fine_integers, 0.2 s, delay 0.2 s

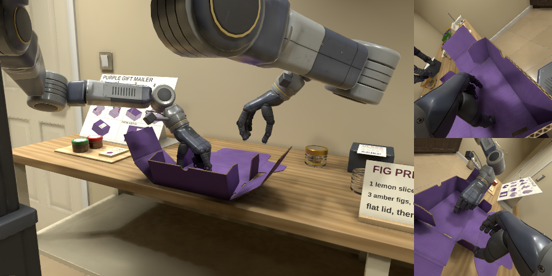R 575 -108 125, 0 4 -100, -2 100 4, 41, tips 15 17 124, 21 73 125, 4 73 125, -13 74 122, -28 75 109. L 472 27 16, 0 0 -100, -2 100 0, 50, tips 15 -3 124, 15 -92 125, 6 -44 73, -10 -41 65, -21 -40 58. Base. Camera -258 -387 329, 86 45 -23, 46 -89 2
57541,-10824,12492,381,-31362,-650,4064,1548,1736,12419,2088,7252,12517,390,7349,12505,-1268,7353,12185,-2759,7538,10920,47152,2711,1635,-345,31371,26,4966,1514,-293,12436,1490,-9167,12494,612,-4350,7302,-999,-4073,6458,-2107,-3967,5842,0,0,0

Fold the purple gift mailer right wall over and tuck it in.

59368,-10911,10638,408,-31389,-92,3021,1492,2397,12417,2088,6897,12522,390,6868,12507,-1267,6974,12184,-2761,7106,10920,47026,3097,-171,-290,31435,541,5203,1502,-126,12437,1541,-9181,12552,615,-4352,7270,-1003,-4064,6422,-2106,-3974,5810,-3,0,1
